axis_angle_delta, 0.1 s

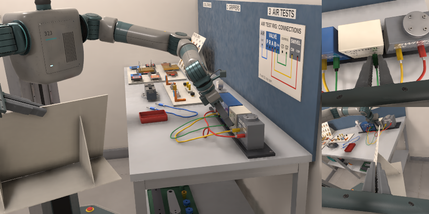R 523 -425 1163, 14 86 -49, 76 -41 -50, 3. L 768 266 930, 37 33 -87, 66 -75 0, 15. Base. Camera 1332 -977 1450, -56 77 -31, 82 57 -6

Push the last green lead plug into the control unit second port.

right position: 0.1 0.0 0.0; rotation: 0.38 0.93 -0.01 0.3; gripper: 0.0
left position: 0.9 0.7 0.0; rotation: 0.38 -0.92 0.10 0.5; gripper: 0.0
base: 0.0 0.0 0.0
